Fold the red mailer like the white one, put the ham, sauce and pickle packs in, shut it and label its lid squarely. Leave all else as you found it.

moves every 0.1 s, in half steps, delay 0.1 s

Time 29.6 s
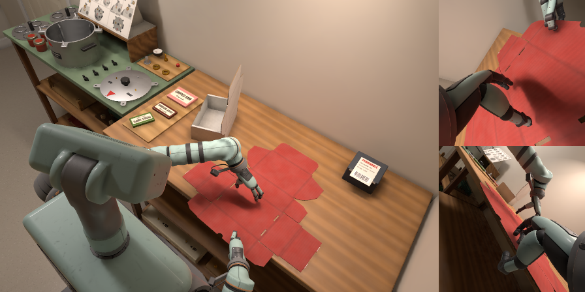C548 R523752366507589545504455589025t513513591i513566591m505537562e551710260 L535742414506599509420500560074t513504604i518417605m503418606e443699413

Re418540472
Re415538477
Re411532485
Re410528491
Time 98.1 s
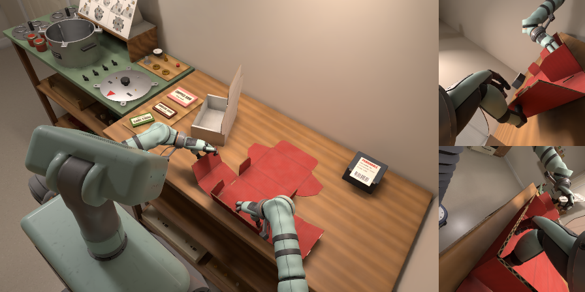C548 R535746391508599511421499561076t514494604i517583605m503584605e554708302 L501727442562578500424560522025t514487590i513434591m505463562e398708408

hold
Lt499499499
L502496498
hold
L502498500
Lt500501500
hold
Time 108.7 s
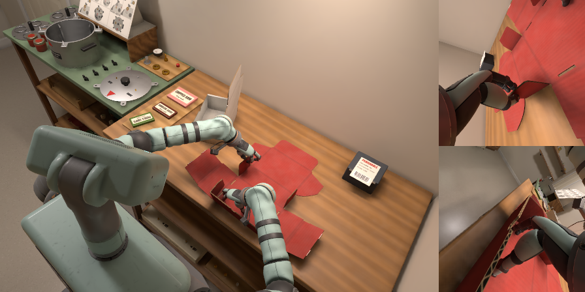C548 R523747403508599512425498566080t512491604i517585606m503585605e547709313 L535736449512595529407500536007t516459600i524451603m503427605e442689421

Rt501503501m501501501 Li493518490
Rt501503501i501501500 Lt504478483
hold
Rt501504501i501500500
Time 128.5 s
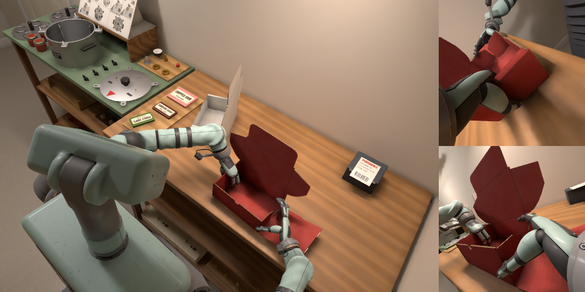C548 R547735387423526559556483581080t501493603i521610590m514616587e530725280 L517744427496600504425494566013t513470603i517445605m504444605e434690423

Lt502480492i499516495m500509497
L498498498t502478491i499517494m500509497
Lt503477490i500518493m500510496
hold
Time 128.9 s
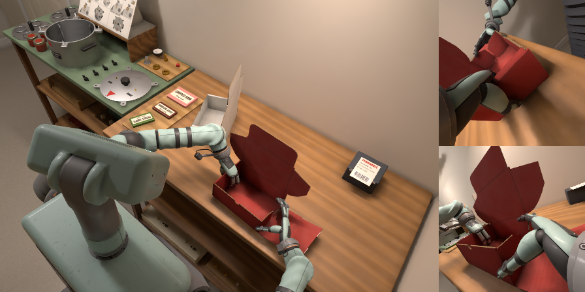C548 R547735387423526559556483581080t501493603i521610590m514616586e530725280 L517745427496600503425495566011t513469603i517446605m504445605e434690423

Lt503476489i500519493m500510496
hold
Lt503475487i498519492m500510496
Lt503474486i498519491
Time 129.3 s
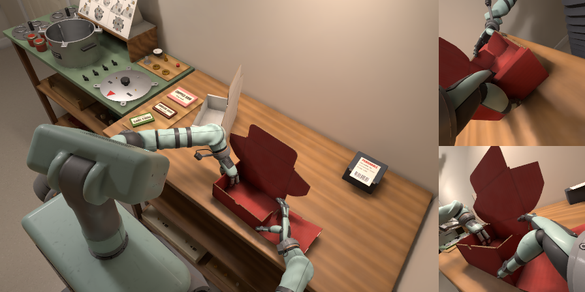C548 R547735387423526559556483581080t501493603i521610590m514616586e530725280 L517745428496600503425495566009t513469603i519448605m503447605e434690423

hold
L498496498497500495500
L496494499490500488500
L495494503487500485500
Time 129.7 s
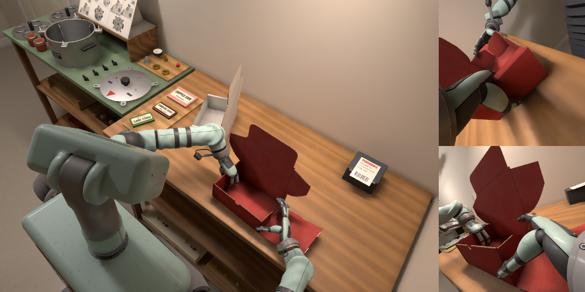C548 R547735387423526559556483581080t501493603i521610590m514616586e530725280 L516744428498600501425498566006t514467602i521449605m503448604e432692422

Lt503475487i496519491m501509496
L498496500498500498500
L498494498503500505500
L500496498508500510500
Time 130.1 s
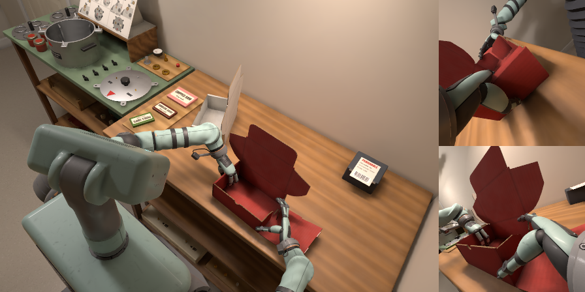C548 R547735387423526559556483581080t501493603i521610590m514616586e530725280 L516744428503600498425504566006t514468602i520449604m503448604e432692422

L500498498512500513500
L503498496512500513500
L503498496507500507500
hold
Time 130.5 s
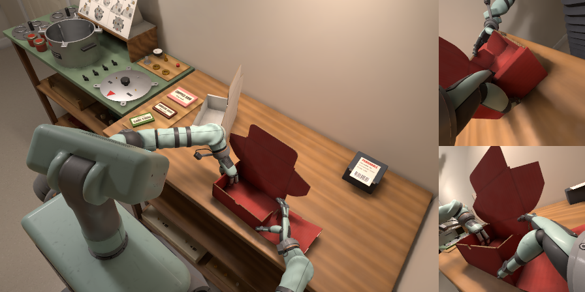C548 R547735387423526559556483581080t501493603i521610590m514616586e530725280 L516744428493600506425490565004t514466602i520450604m504449604e435689423

hold
L501498494498502481500t503479489i497516492
L500498492499502463500t502485493i497512495m500505498
L497500493507502467500t501488495i497509496m500503498
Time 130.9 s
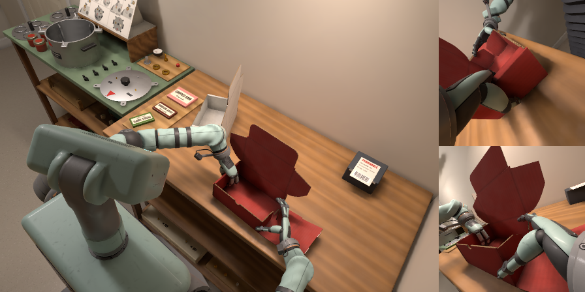C548 R547735387423526559556483581080t501493603i521610590m514616586e530725280 L517744428498600506425495565004t514466602i520450604m504449604e432691423

L499502494515502476500t501490496i498507497m500502499
L502506492516500481500t501492497i499505498m500501499
L502512492513500484500t501492498i500503499m501500500
L501518494508500491500t500492497i500502499m500499500
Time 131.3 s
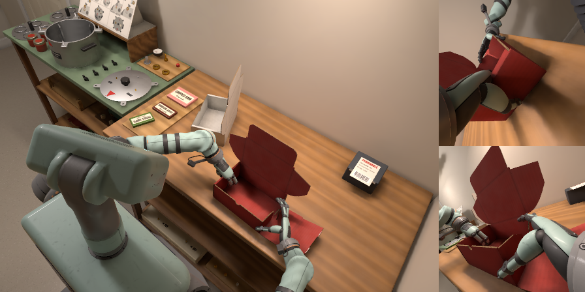C548 R547735387423526559556483581080t501493603i521610590m514617586e530725280 L517745427518597514425504566006t514469603i517451604m503450604e424697421

L501524496
L498528498
L498530498t501490497
L498530500t501490497
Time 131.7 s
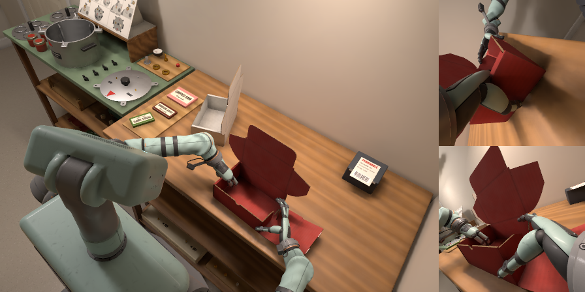C548 R547735386423526559556483581080t501494603i521610590m513617586e530725280 L517746426520596517425504566009t512472604i517452603m503449604e423698420

Lt502490497i500500501
L498530502
Rm497499502 Lt502491497
Lt502491498
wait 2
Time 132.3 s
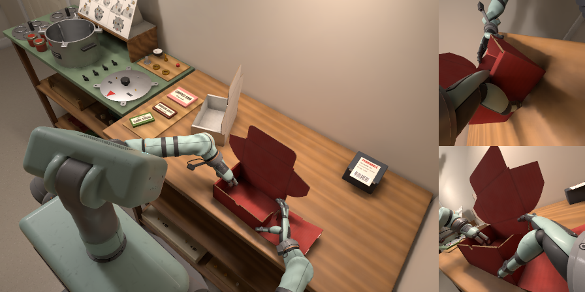C548 R547735386423526559556483581080t501494603i520610590m513618586e530725280 L517746426520597517425504566009t512473604i517452604m503449604e423698420

L498534502
L498536502
L498536502
L497538504
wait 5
R503502505500500500500 L503502505500500500500
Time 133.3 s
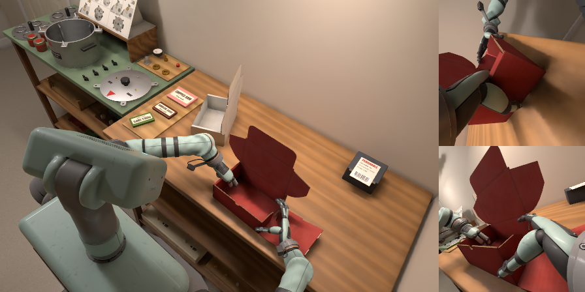C548 R547735386423526559556483581080t501494603i520609590m513618586e530725280 L517746426519597517425503566010t512473604i517452604m503449604e424698420

hold
R501500504498500502500 L504506503t501490497i500502499m500502500
Li500503499
hold
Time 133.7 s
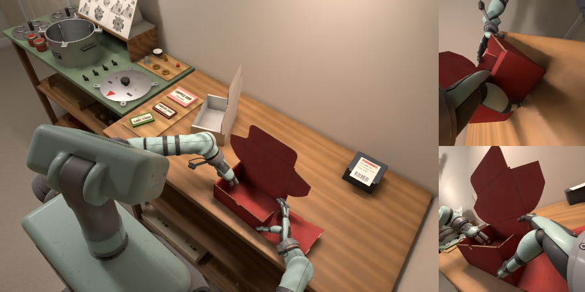C548 R547735387424526559556482581080t501493603i520609590m514618586e530726280 L518745427518597517424502565009t513472604i517451604m503449604e424697420

hold
R498502500497500506500 L494524497499502494500
R498502500495500507500 L491540494500504492500
L489540496501504494500
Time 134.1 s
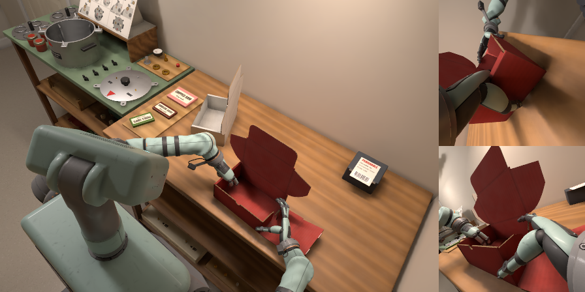C548 R547735386423525559556483581080t501494603i520609590m514618586e530725280 L518746426520596517424504565008t512473604i517453604m503451604e423698420

Rm496498502 L490540500
Rm498499501
hold
L491538502t504484495i500502499m500501500
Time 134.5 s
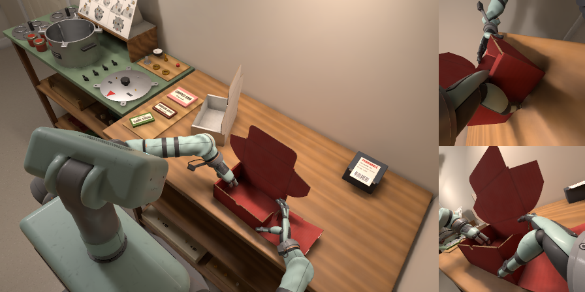C548 R547735386423525559557484581080t501495603i519609590m515619585e530725280 L518746425519597517425503565009t510474604i517454603m503451604e424698420

L491528502t505474490i500509496m500504498
L491518502t507466483i499514493m500508497
L492516500t507466483i499514493
Lt507466482i499515492m501506497
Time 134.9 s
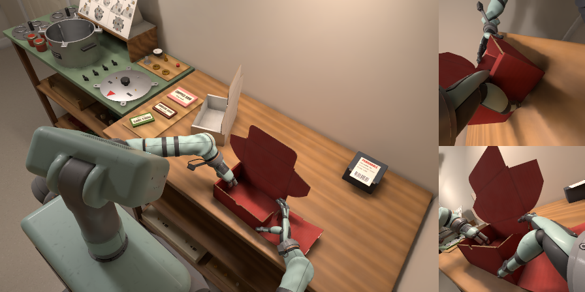C548 R547735386423525559557484581080t501494603i518609590m516619585e530725280 L517746426518597517424503565004t510471604i517455603m503454603e423698420

hold
hold
L494524501
L492530498
L492536498
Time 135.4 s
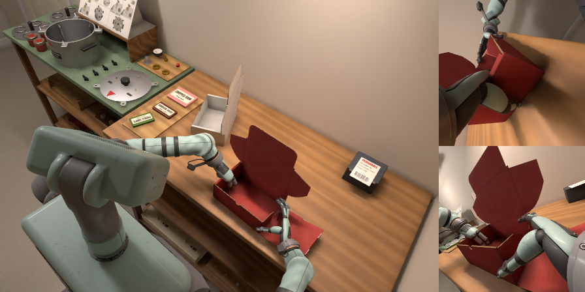C548 R547735386423525559557484581080t501494603i518609590m516619585e530725280 L518746426519597518424503565004t511471604i518456603m504454602e423698420

L492540500
hold
hold
hold
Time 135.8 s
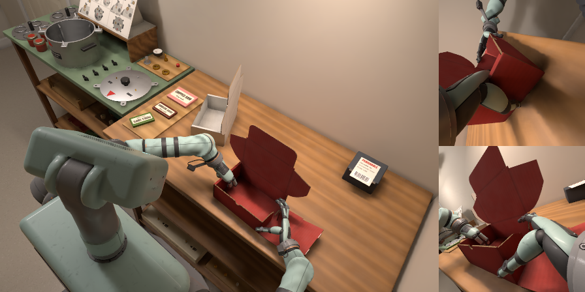C548 R547735386423525559557484581080t501494603i518609590m516619585e530725280 L517746426518597518424502565003t510471604i518456603m504455602e423698420

R499496504t513480492i500494505m486485512 L492534500
R499490504t514470483i500500501m485484510 L492530500
R497484504t511475484i500503498m486486508 L494526501
R498480502t503490491m489490504 L494522501
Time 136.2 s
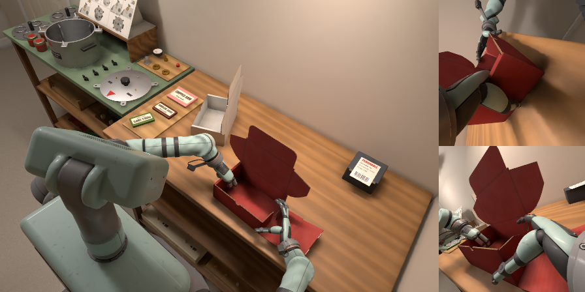C548 R547733386423525559557484581080t512473594i518606593m508610592e531725279 L517746426518597518424502565003t510471604i518456603m504454602e423698420

R501478496t499499498m491494502
R506480491m493497500
R505488493t499500500m495500499 L494520499
Rm496503498
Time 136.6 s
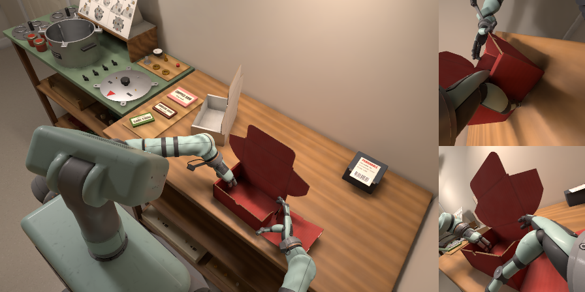C548 R548729385423525558557485581080t513468589i518610590m500603594e533724277 L517746426519597518424503565003t510471604i518455603m504454602e423698420

Rm497504498 L494522499
Rm497505498
R500496500t500503503i500496503m502500502 Lt506469485i498513494m500505498
R498486502t500508507i500491507m504494506 L494520499501504496500t505475489i499509496m499503499
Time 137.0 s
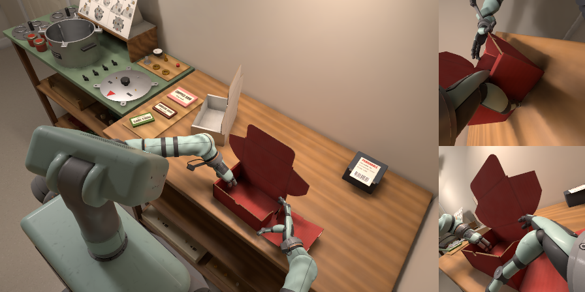C548 R548729384423525558556485581080t513469589i518610590m499606593e533724277 L517746426519596518424503565003t510471604i518455603m504454602e423698420

R498478502500500500500t500511509i500487510m504489509 L494518499503504496500t504479492i497506498m499501500
R507474493499496494500t500510507i500488509m503489508 L494518497t504482493i496504498m500501500
R520474483498490487500t500507504i500487508m501488506 L496518497502502498500t503484494i498504498m500501500
R528478481498484477500t500505503i500485507m500487504 Lt503486495i500503499m501500500
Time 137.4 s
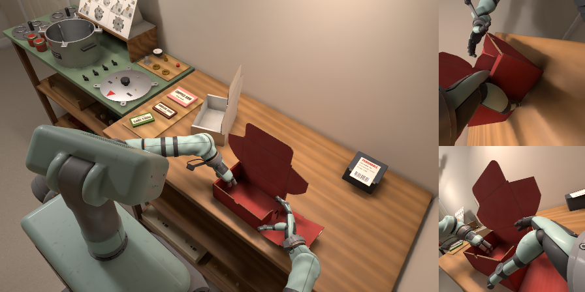C548 R550724383422529555553483583080t513480598i518596601m503594603e538722275 L517746426519596518425502566004t511470604i518454603m504453603e423698420

R531482479498478469500t500505503i500484504m500488502 Lt503487496
R531482478497472463500t500506503i500487502m500490501 Lt503488496i500502499
R531480478496470460500t500507503i500490500m500489500 Lm499500500
R531480479496472460500t500510503i500497499m500495500 Lt503488496
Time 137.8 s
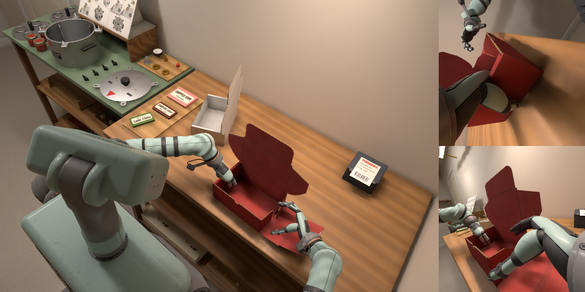C548 R557721377424552539529474592078t513487602i518578606m503580605e550715276 L517746426519596518425502566005t511471604i518454603m504452604e423698420

R531482478498472459500t500511502i500496500m500495500 Lt503489497i499502500
R533484476498470459500t500509501m500497500
R533486476496470460500t500507500
R536490474496472460500t500506500i500499500 Li500501500
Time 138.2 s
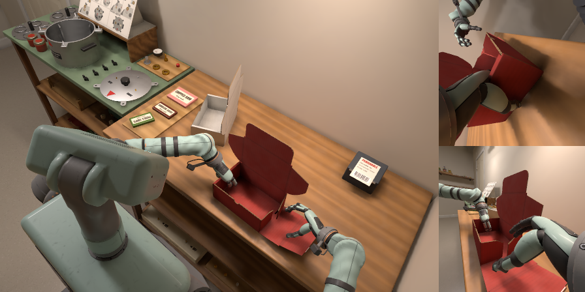C548 R564719372435572524503470596064t513498604i518574606m503575605e558708277 L517746426519596518425502566006t510471604i517454603m503452604e423698420

R538494473496472458500i500501500
R541502467496470458500t500506501i500497500m500498500
R546512462496470460500t500503500i500500499m500499500
R553520459496472460500t500504500i500498500m500499500
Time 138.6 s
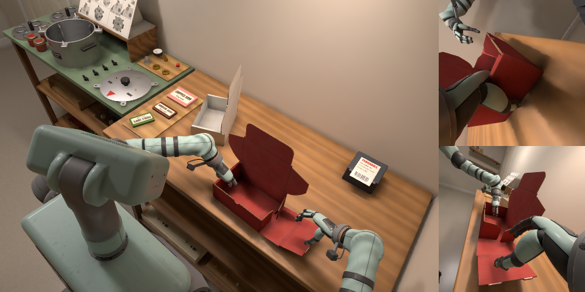C548 R574719365457590510473477593056t513504605i518573606m503573605e566700278 L517746426519596518425502566006t510471604i517454603m503452604e423698420

R556526456497472461500t500500499i500501500m500501500
R556530454496472458500t500499500e505492495
R554536455496472460500t500499500i500501500
R541552465496478469500
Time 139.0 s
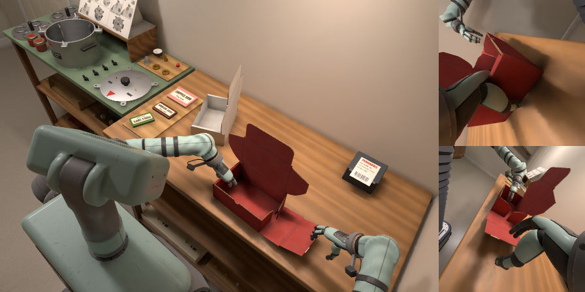C548 R589728353489599501445493583056t513505604i518573605m503574605e568696276 L517746426519596518425502566006t511471604i517454603m503452604e423698420

R525566478498486479500
R510564492498494489500
R498554500499498496500
R495530503
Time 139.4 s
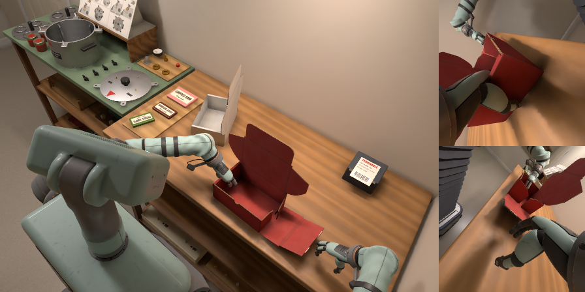C548 R593740350498600499439499580056t513505604i518573605m503574605e566699277 L517746426519596518425502566006t511471604i517454603m503452604e423698420

hold
R498498502
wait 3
R500498502
hold
R500498502
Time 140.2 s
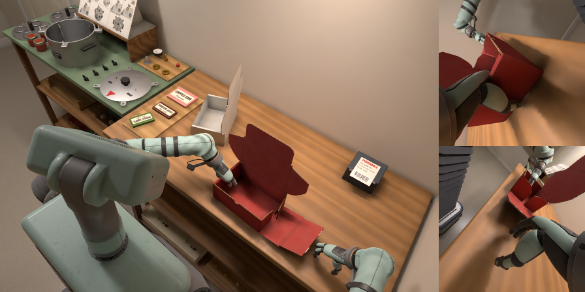C548 R592743351499600500439500579056t513505604i518573605m503574605e565701278 L517746426519596518425502566006t511471604i517454603m503452604e423698420

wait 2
R498476502 L496514499
R497452504 L496512499
R489438514500502498500 L496508499
R476434528501506496500 L496506497
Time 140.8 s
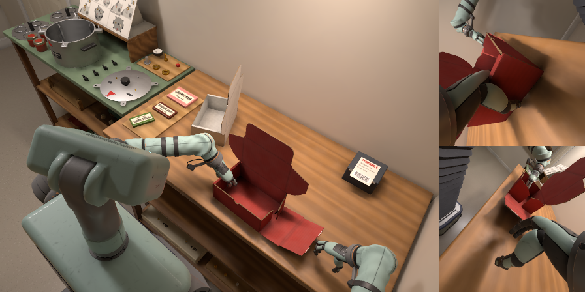C548 R592738351499600499439500580056t513505604i518573605m503574605e566699277 L517746426519596518425502567006t511471604i517454604m503452604e423698420

R458458549502510492500e499504516 L496506497
R444488568502512488500e484524531
R436504577503514486500
R434508577503516486500
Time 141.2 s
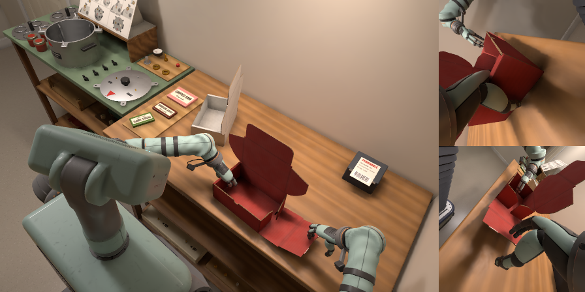C548 R583730364507600500446503584056t513505604i518573605m503574605e565700282 L517746426519596518425502567006t511470604i517453604m503452604e422698420

R434510577505514487500
R437510573504512489500
R440512568e471522555
R446514559500502498500 Li500503499m500501500
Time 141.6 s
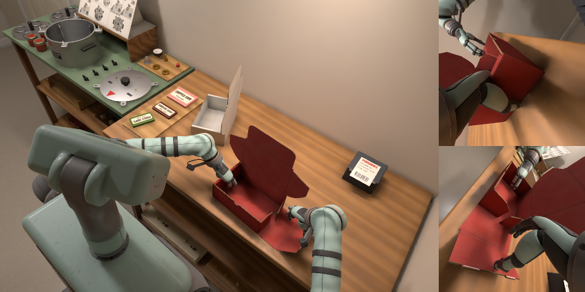C548 R570732379515599501455506589059t512502604i518573605m503574605e562704290 L517746426519596519425502566006t511471604i517453604m503452604e422698420

R459510545 Li500504499
R472506527
R498498500
R521492476
